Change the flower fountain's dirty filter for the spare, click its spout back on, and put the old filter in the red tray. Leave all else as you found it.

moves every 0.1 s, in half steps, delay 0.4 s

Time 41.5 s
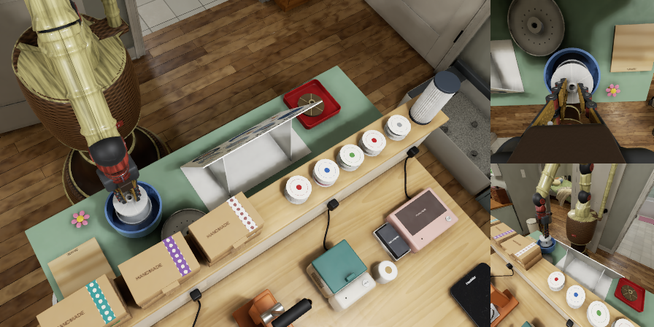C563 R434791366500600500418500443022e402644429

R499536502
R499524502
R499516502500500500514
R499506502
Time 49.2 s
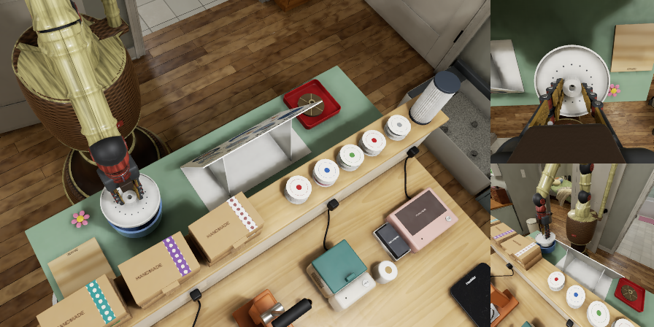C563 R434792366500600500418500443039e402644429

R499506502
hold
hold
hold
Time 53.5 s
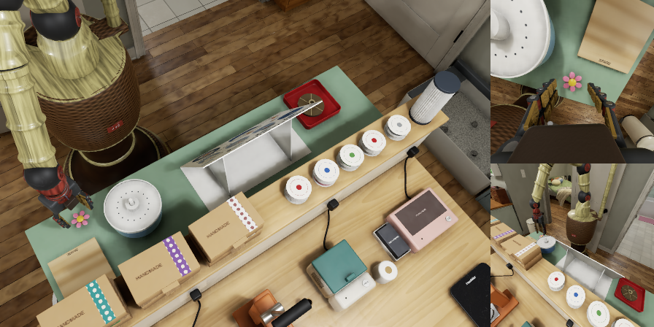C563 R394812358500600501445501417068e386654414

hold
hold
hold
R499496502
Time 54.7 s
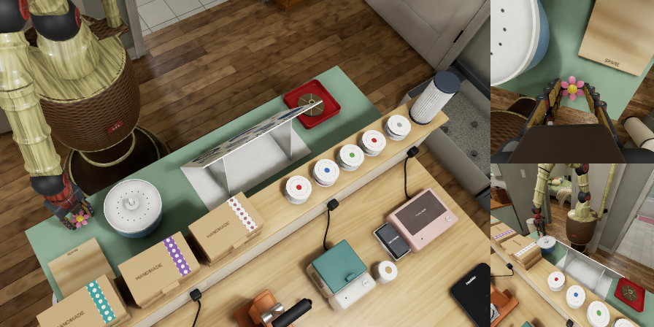C563 R394820358500600500443500418048e387659409

R531404506
R557420512
R582448516503498500500
R598474519
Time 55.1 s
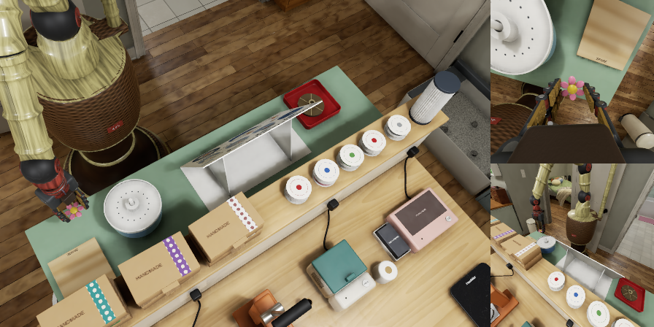C563 R394802358500600499443499418048e385648421

R603494521
R603500521
R595500522500498497500
R583500520
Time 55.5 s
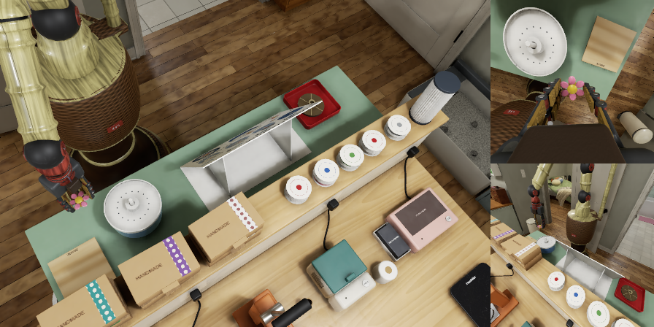C563 R404785360500600499444499417048e388641432

R560504514
R537508509
R516516502
R504518501
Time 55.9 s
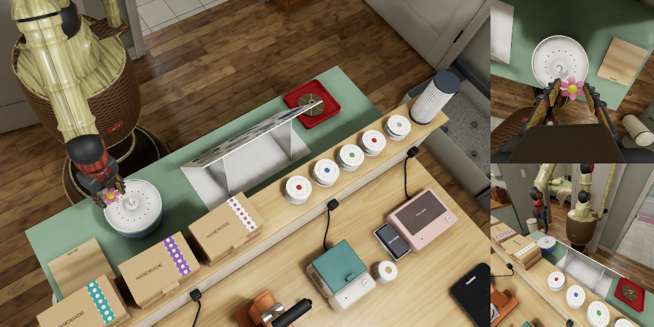C563 R425785364499600500444499417048e396641432

R500512503
hold
hold
hold
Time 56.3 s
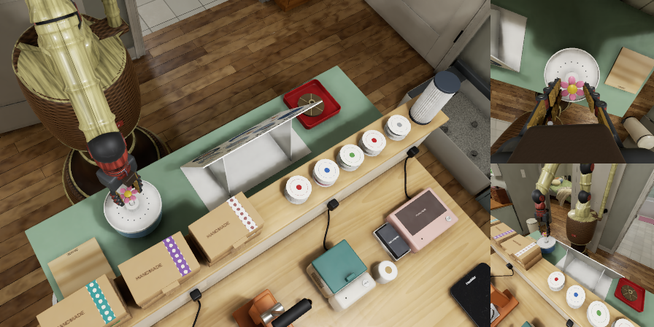C563 R434787366500600500445500417048e401643431

R499498502
R497500500
R496504502
R495506503
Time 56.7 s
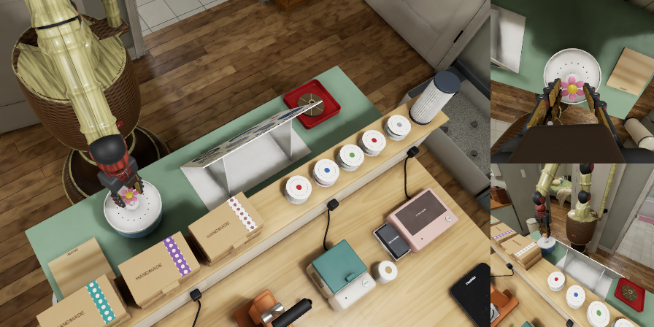C563 R435789366500600500445500417048e401643431

R496506505
R499506502
R499506502
R499506502
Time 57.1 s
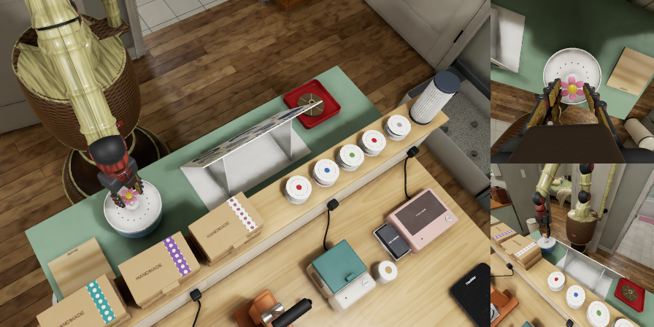C563 R434790366500600500445500417048e401644430

R498506503
R498504503
hold
hold
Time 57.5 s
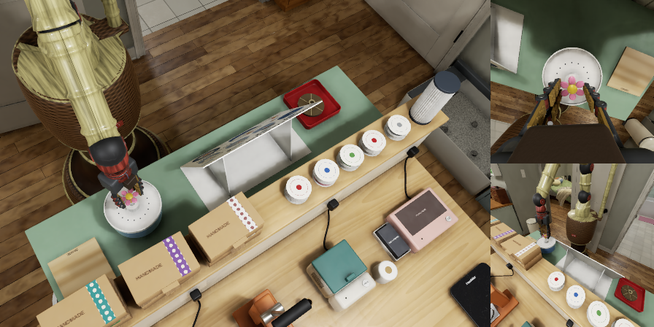C563 R434792366500600500445500417048e402645429

hold
R498500503
R498504503
R498508503
R498510503
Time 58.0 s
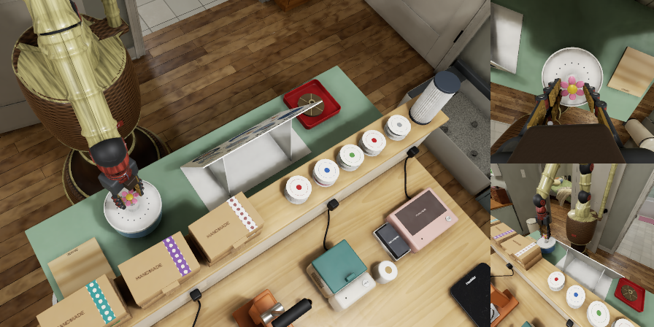C563 R434793366500600500445500417048e402645429

R498512503
R498510503
R498510503
R498512503
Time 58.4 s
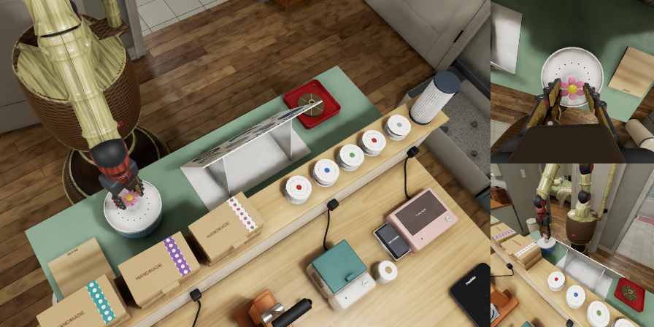C563 R434795366500600500445500417048e402646428

R498516503
R498520503
R498524503
R498528503
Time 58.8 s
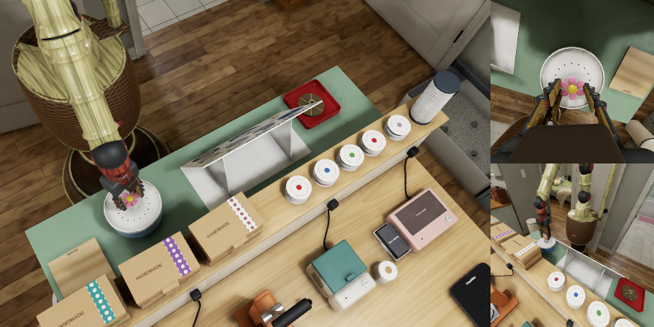C563 R434796366500600500445500417048e403646427

R498526503
hold
hold
R497496500
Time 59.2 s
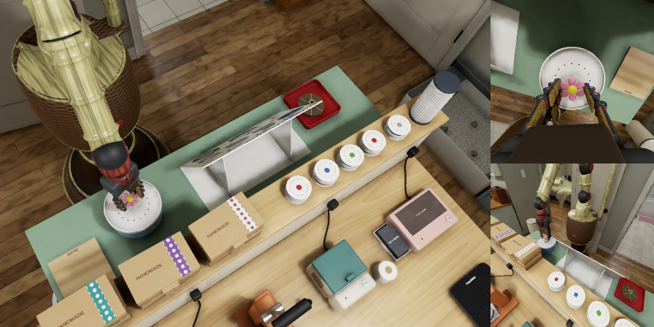C563 R434797366500600500445500416048e403647426

hold
hold
hold
hold
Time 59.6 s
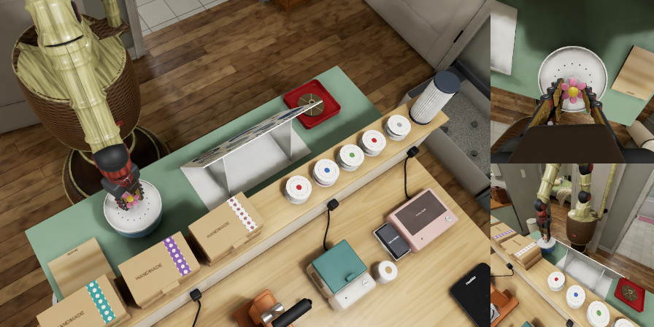C563 R434800366500600500445500417036e404648425

hold
hold
R499494502
hold
R499494502
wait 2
R499466502
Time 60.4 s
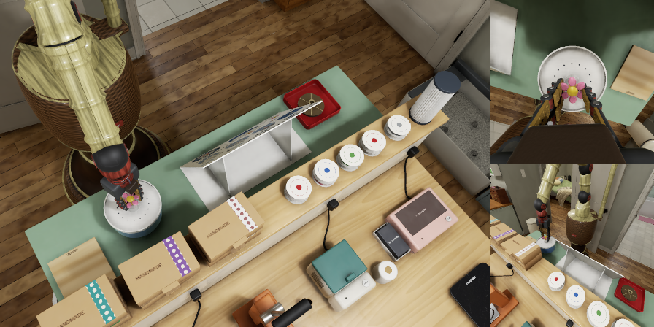C563 R434799366500600500445500417036e404648425

R499434502500500500540
R500396500498500499540
R494380511498500499540
R477390533498500499540
R458412559500500500540
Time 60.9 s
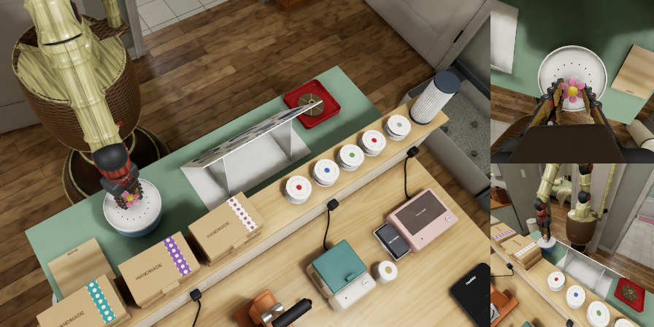C563 R434797366500600501445500417036e403647426

R444440581502500501540
R440460588502500501540
R450474576503500500540
R465478554501500498540
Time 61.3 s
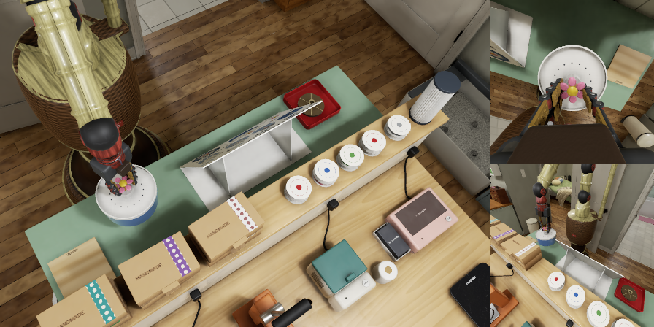C563 R429775372500600499445500417050e394636444

R481484524503500500532
hold
R500490497
hold
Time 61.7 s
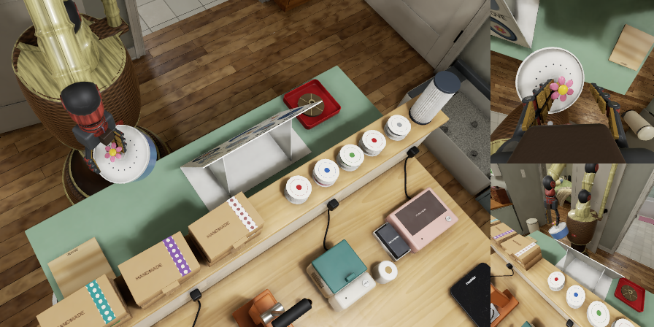C563 R419770388500600499445499416087e386631460

hold
hold
hold
hold
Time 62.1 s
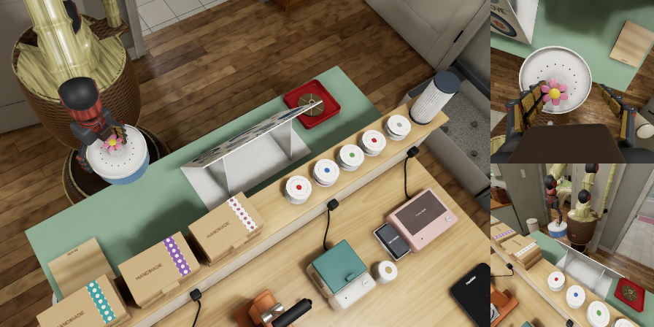C563 R418770388499600499445498416108e385631460

hold
hold
hold
hold
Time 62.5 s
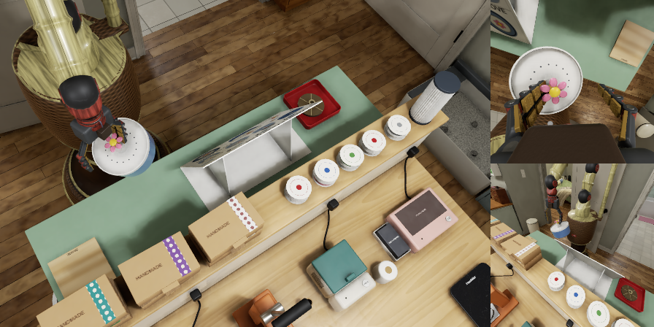C563 R418770389499600499445498416109e385631461

hold
hold
hold
hold
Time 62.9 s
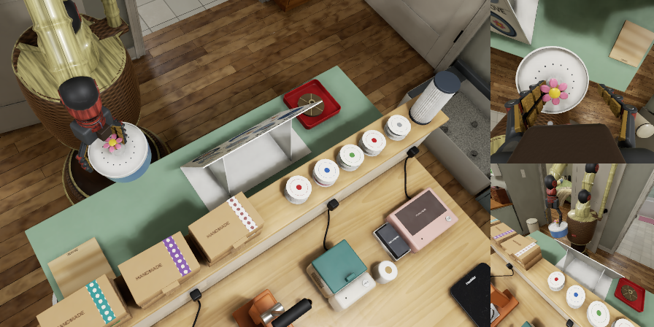C563 R418770388499600499445498416108e385631461

hold
hold
hold
hold
